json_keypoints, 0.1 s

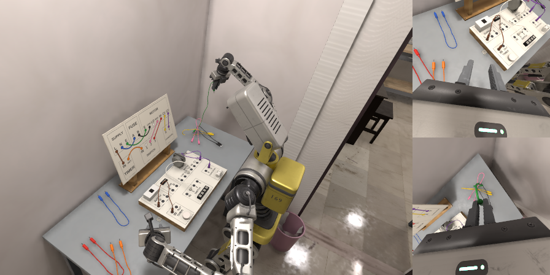R 517 -442 1221, 28 -11 -95, -43 -90 -2, 10. L 308 399 1019, 48 -57 -66, -77 -64 0, 36. Base. Camera -47 828 1960, 32 -71 -63, -86 -49 12
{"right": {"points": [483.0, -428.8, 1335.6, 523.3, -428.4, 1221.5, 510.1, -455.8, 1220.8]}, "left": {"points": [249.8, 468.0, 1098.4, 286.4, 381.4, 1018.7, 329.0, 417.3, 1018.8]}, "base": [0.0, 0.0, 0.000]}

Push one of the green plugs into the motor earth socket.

{"right": {"points": [454.9, -447.6, 1370.8, 509.8, -446.8, 1263.7, 505.7, -466.3, 1263.2]}, "left": {"points": [249.7, 468.0, 1098.5, 286.3, 381.5, 1018.8, 328.9, 417.3, 1018.9]}}
